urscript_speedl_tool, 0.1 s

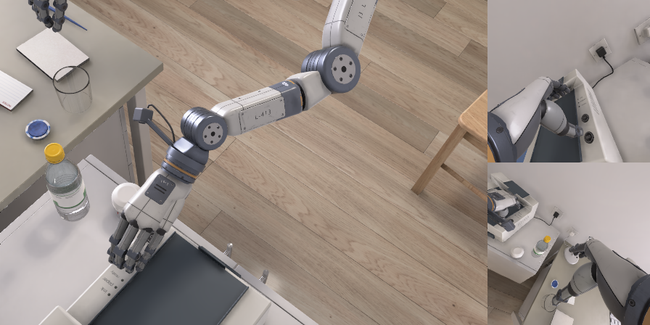R -210 693 722, 0 100 0, -60 0 -80, 96, tips 15 -12 123, 21 106 124, 4 106 125, -13 107 122, -28 104 102. L -106 900 399, -21 93 -31, 50 37 78, 81, tips 15 1 125, 21 -95 125, 4 -95 125, -12 -96 122, -27 -94 107. Camera 1077, 7 85 53, 100 -8 0

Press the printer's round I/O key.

speedl(in_tool([0.000, 0.000, 0.000, 0.00, 0.00, 0.00]), a=5) # right
rq_move(0) # right
set_thumb([0.000, 0.000, 0.000]) # right
set_index([0.000, 0.000, 0.000]) # right
set_middle([0.000, 0.000, 0.000]) # right
set_ring([0.000, 0.000, 0.000]) # right
set_little([0.000, 0.000, 0.000]) # right
speedl(in_tool([0.000, -0.001, 0.004, 0.00, 0.00, 0.00]), a=5) # left
rq_move(41) # left
set_thumb([0.000, 0.000, 0.000]) # left
set_index([0.000, 0.000, 0.000]) # left
set_middle([0.000, 0.000, 0.000]) # left
set_ring([0.000, 0.000, 0.000]) # left
set_little([0.000, 0.000, 0.000]) # left
